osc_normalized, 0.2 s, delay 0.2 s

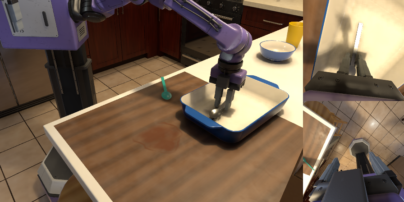R 416 80 1190, 0 0 -100, 0 -100 0, 94. L 396 737 946, 1 -1 -100, 50 87 0, 24. Camera 1085 581 1398, -83 -9 -55, -10 99 -1

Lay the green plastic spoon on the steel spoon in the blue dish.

[0.000, 0.000, 0.000, 0.000, 0.000, 0.000, -1.00, -0.030, -0.049, 0.174, 0.001, 0.000, 0.044, 0.49]
